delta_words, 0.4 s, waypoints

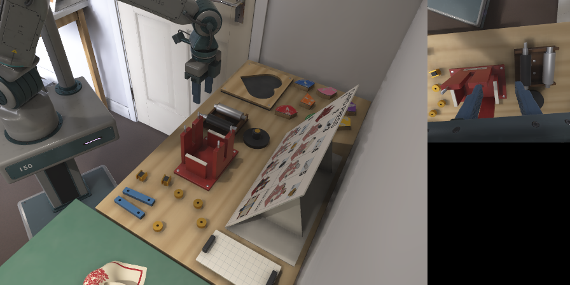R -12 565 748, -2 100 0, 52 1 85, 50. Base. Camera 753, 2 71 70, 100 -3 0

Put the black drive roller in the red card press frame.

R right 48 down 89 away 52 tipaway 0 B500500500
